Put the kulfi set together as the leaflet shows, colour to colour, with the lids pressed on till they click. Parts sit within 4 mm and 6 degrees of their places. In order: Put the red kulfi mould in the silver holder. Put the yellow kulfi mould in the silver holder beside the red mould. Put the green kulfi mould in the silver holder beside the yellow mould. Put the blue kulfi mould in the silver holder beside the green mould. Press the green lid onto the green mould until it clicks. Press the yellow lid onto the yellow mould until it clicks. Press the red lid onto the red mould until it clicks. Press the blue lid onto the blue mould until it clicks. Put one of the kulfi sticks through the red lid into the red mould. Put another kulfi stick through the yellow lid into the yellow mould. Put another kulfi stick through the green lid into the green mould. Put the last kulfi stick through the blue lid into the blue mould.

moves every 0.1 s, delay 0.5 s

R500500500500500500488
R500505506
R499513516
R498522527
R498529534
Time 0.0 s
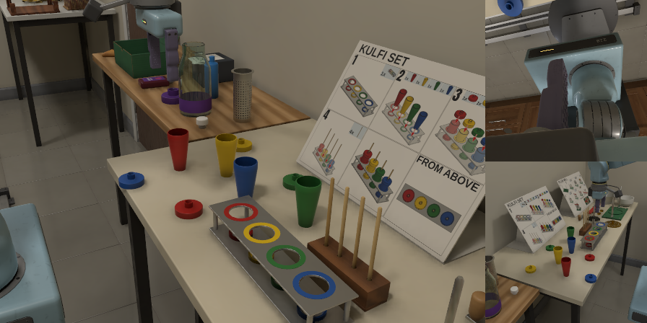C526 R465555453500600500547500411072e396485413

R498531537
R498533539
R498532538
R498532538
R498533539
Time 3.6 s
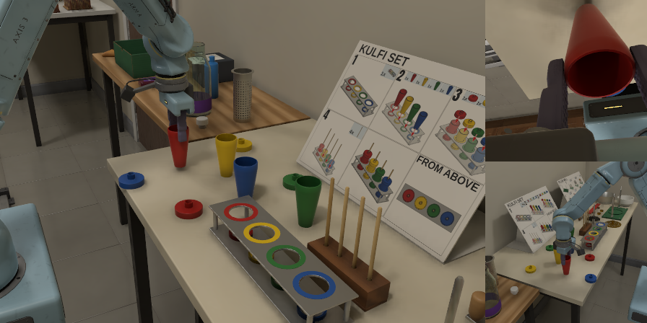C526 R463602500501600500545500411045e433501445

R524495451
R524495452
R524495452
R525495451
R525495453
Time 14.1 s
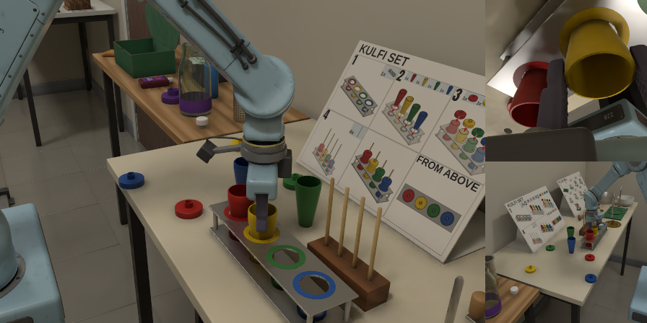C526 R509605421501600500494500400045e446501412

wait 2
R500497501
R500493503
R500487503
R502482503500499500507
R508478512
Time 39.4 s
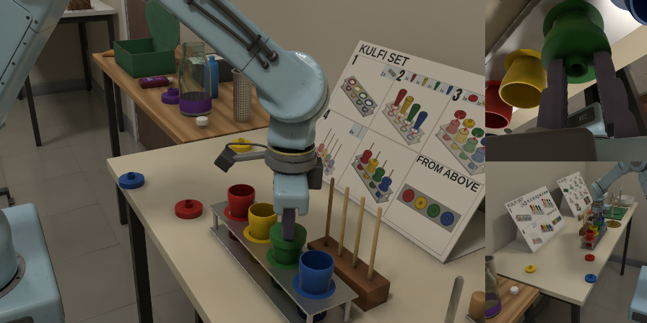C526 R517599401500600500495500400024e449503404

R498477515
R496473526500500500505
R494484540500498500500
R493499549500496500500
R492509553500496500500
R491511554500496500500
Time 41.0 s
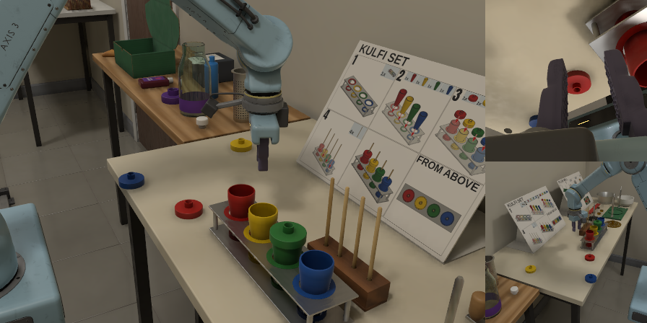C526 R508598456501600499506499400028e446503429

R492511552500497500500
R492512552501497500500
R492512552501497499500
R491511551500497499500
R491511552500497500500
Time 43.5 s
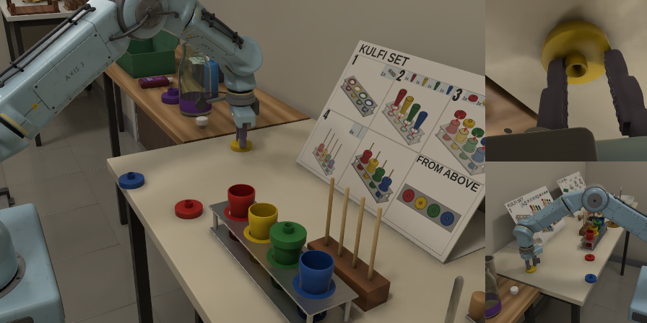C526 R499621527500600500520500402028e453533469

R500500500500500500495
hold
hold
R500486496
R501473489
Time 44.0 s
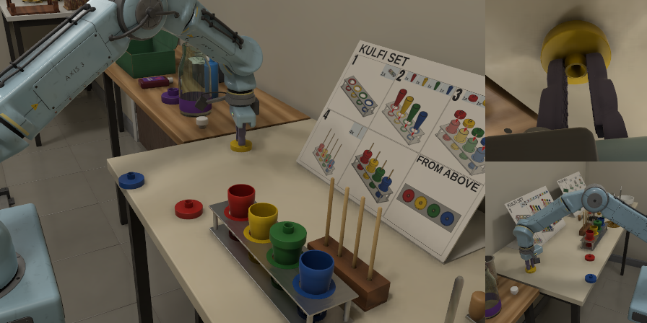C526 R499621527500600500520500402015e453533469

R502471472
R504479456
R504483448
R504486447
R504487447
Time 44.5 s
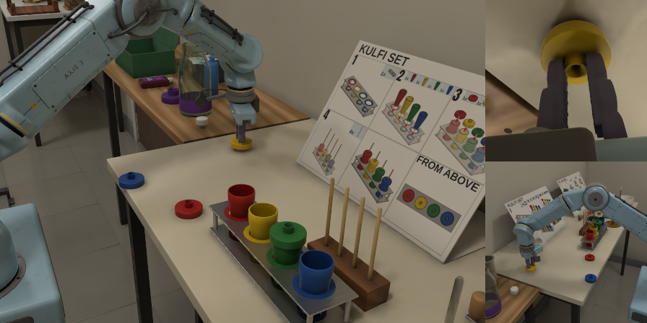C526 R499617525500600500520500402015e453532469

R505487445
R504486446
R504487446e494481465
R504487447
R504487447
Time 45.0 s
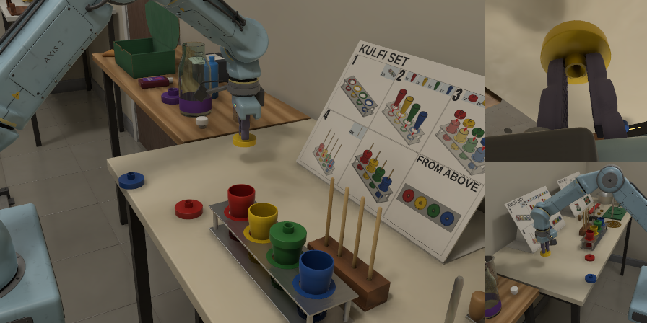C526 R501606501500600500520500402015e450516453

R504487447
R504487446
R504486446
R504486447
R504487448
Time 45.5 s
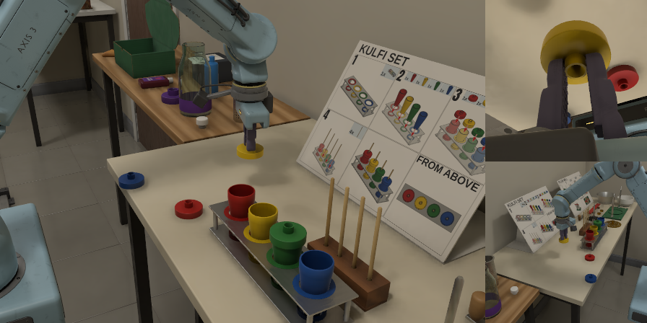C526 R504598468500600500520500402015e445503431

R504488446
R504493447
R504500451500499500500
R503510464
R502517480
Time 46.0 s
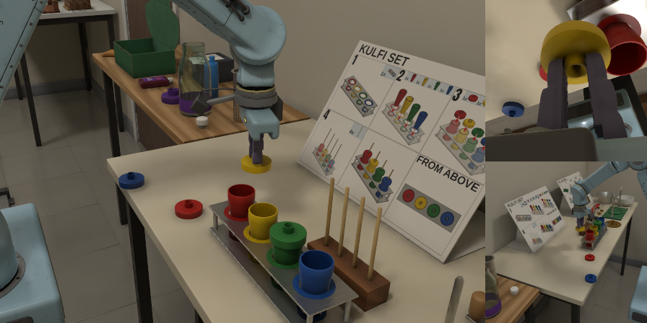C526 R506591441500600500520500402015e440498420

R501514494
hold
hold
hold
R500503500499501500500
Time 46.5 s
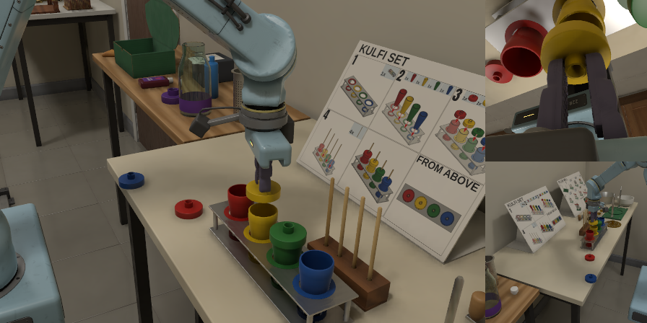C526 R508593417500600500522500402015e440497409

R500506501
R500508501
R500508500
R500507500
R500506500
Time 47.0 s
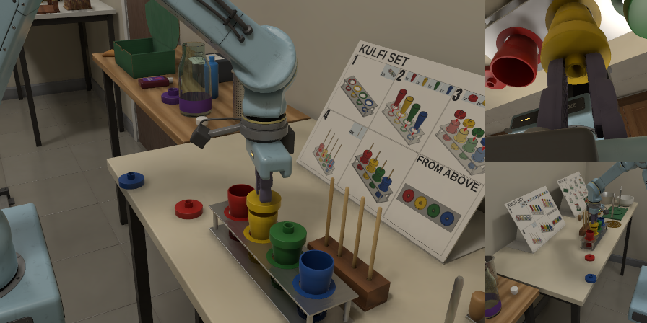C526 R508594416500600500521500402015e440498409

hold
hold
hold
R500504500
R500508500
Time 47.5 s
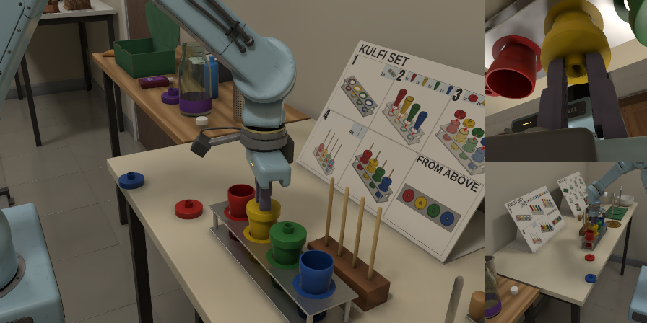C526 R508599417500600499520499402015e443499409

R500512500
R499514500
R500515500
R500516500
hold
R500515500
R500508500
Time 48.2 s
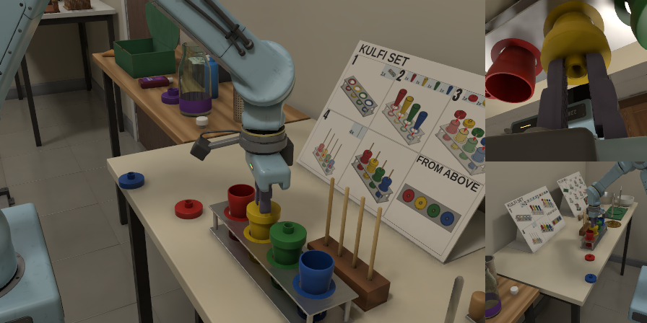C526 R508599417501600499520499402015e443499410

R500502500
R500497500
R500493500
hold
R500498500
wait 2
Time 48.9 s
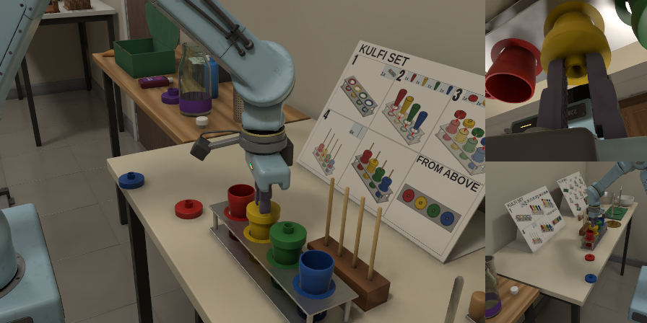C526 R508599417500600499520499402015e443499410

R500502500
R500505500
R500505500
R500503500500500500510
R500501500500500500508
hold
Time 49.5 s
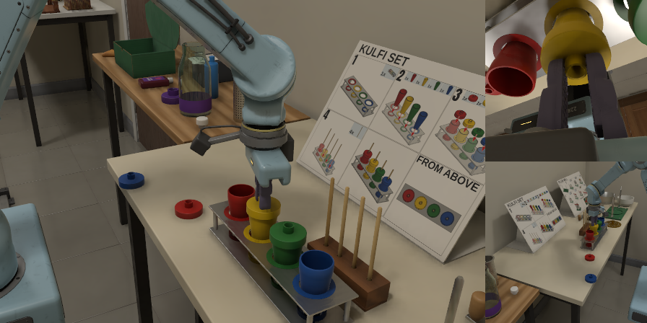C526 R508597417500600499521499402015e442499410

hold
hold
hold
R499494501
R497488505500500500505
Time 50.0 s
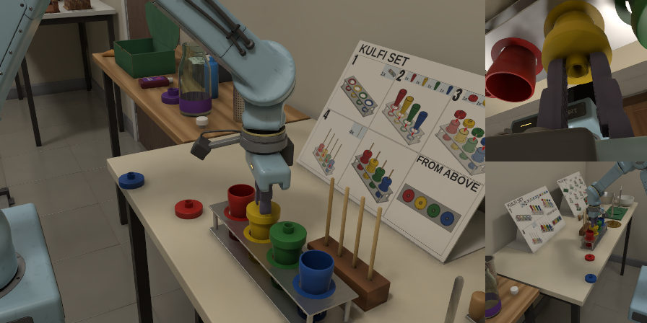C526 R508599417500600499520499402023e443499410

R488484514
R478483524
R469490532
R464499537
R463504539
R463506538
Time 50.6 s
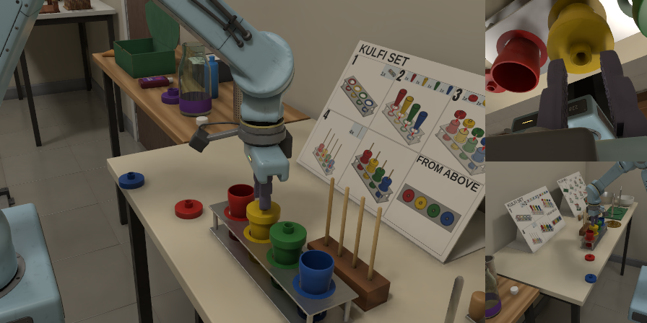C526 R507596418500600499520499402028e441498410

R464512537501499501500
R465518536
R471529531
R477537524500500500500
R487536513
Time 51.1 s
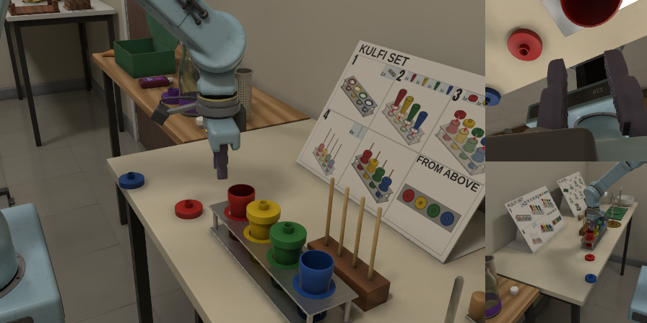C526 R489593437500600499520499402028e428492416

R494528505
R499515502
R500505501
hold
hold
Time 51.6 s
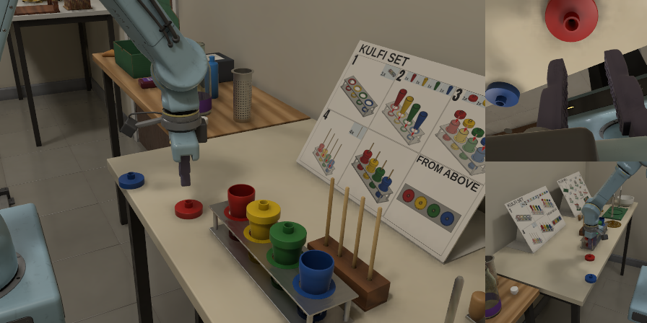C526 R472609453500600500521500402028e430494425

R505507499
R509515499
R508516499
R503511498500500499500
R500507497e506503499
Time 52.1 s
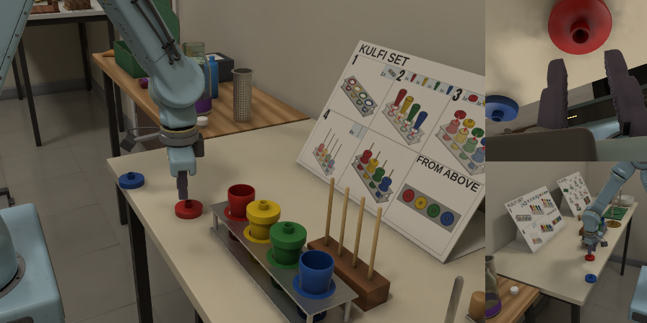C526 R472613454500600500521500402028e433496427

R500504498
R500502499
hold
hold
R500500500500500500483
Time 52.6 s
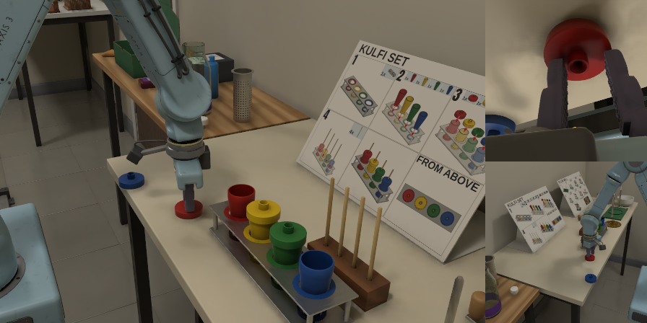C526 R475620453500600500521500402028e439499429

hold
hold
hold
hold
R500500500500500500495
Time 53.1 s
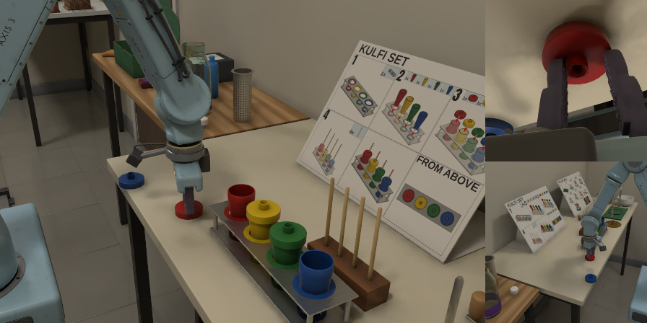C526 R475620453501600500521500402026e440499428

hold
hold
R500487500
R501472500
R503460497
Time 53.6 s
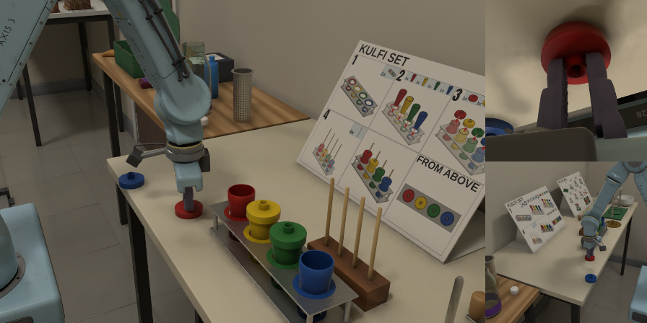C526 R475620453501600500521500402015e440499428

R507456494
R513455489
R519460484
R528471476
R533484471
R537493468
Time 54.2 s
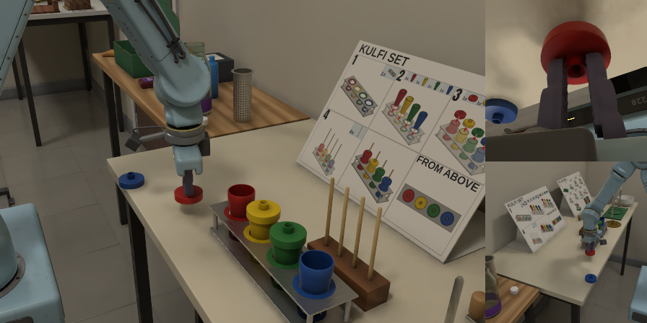C526 R475610452501600500521500402015e432495424

R534499470
R526505477
R516510487
R507508495
hold
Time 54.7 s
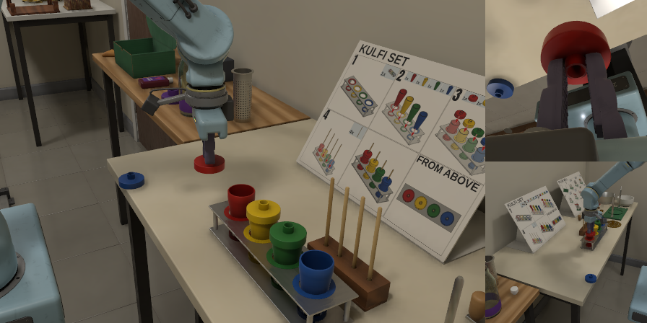C526 R490591440500600500521500402015e429492416

hold
hold
R500504500
R500508500
R500509500
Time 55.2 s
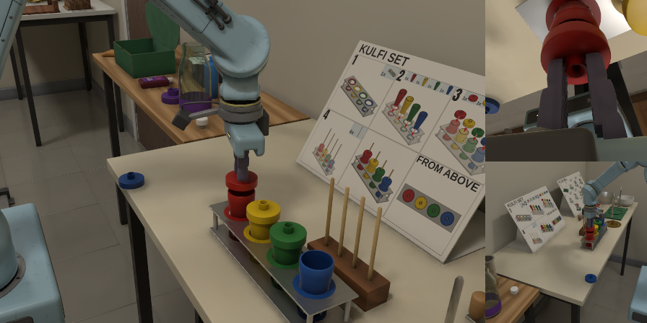C526 R500594432500600500521500402015e435495414

R500508500
R500507500
R500505500
R500503500
hold
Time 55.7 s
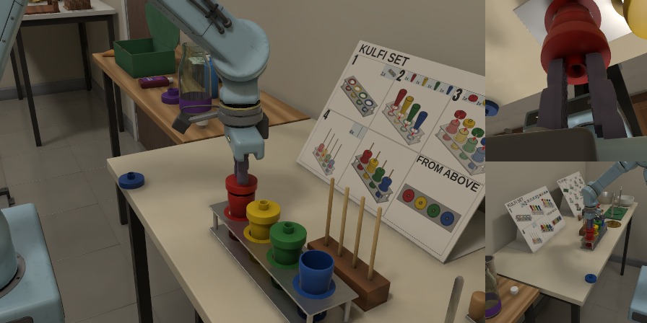C526 R500596432501600500521500402015e436496415

hold
R500505500
R500509500
R500512500
R500514500
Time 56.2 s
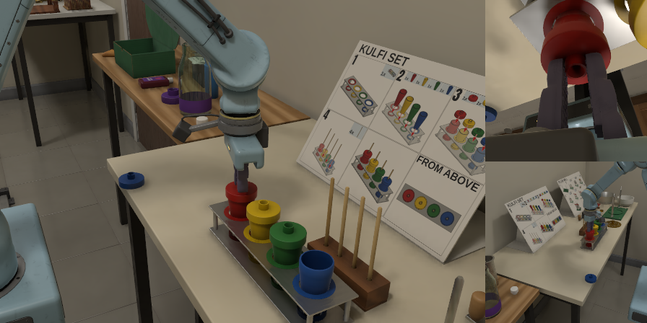C526 R500599432501600500521500402015e438496415

R500515500
R500517500
hold
R500516500
R500509500
R500502500
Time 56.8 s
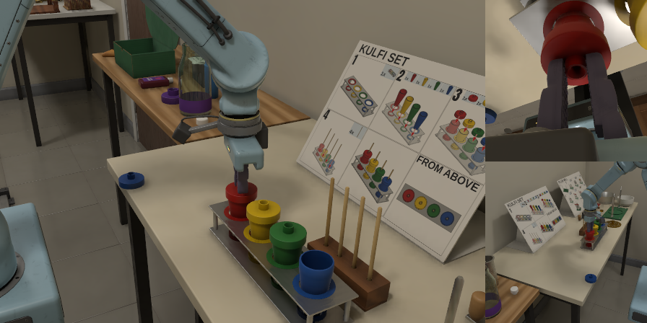C526 R500599432502600500521499402015e438497415

R500497500
R500494500
R500494500
hold
hold
hold
